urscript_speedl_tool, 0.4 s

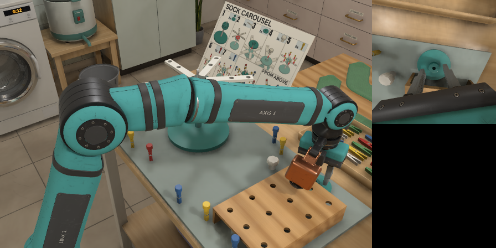R 329 757 749, 0 100 0, 82 0 -57, 44. Camera 807, -2 61 79, 100 3 0

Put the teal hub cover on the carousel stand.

speedl(in_tool([-0.001, -0.002, 0.022, 0.00, 0.00, 0.00]), a=5)
rq_move(154)
